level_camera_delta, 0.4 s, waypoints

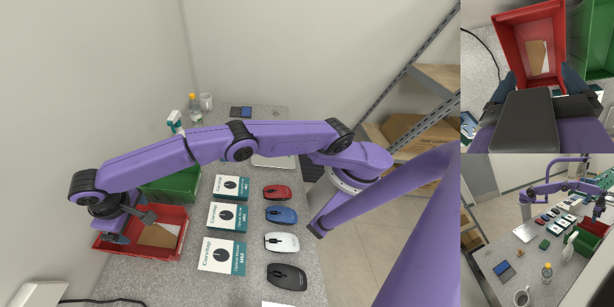R -274 456 125, -15 99 2, 11 0 99, 94. Camera 640, 0 78 63, 100 0 0

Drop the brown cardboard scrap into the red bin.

R543456509500500500501
